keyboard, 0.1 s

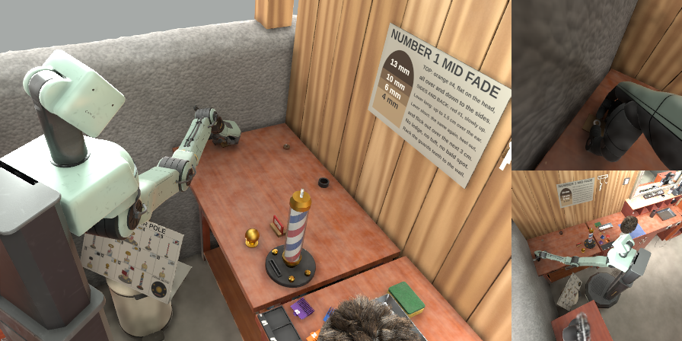R -86 1068 1468, -16 95 27, 85 0 52, 7, tips 23 37 128, 24 74 130, 8 52 89, -13 48 79. Base. Camera 1836, 3 64 77, 100 -5 0

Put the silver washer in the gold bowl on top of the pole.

> x2 index 0 -1 0
